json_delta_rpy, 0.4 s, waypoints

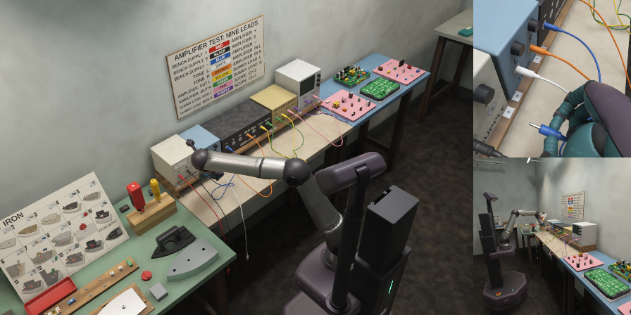R 624 191 904, 41 19 -89, 1 -98 -21, 0, tips 18 35 106, 19 55 108, 6 45 63, -10 43 56, -22 42 51. Base. Camera -484 883 2113, 60 -47 -65, -65 -75 -6

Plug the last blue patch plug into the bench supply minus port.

{"arm": {"position": {"x": 39.6, "y": -0.1, "z": -3.7}, "rotation": {"roll": 0.0, "pitch": 5.6, "yaw": -2.4}, "thumb": {"thumb_x": 0.0, "thumb_y": 8.0, "thumb_z": -3.0}, "index": {"index_x": 1.9, "index_y": -8.1, "index_z": -4.8}, "middle": {"middle_x": 0.0, "middle_y": -0.7, "middle_z": 0.6}, "ring": {"ring_x": 0.3, "ring_y": -0.3, "ring_z": 0.1}, "little": {"little_x": 0.7, "little_y": -0.8, "little_z": 0.8}}}
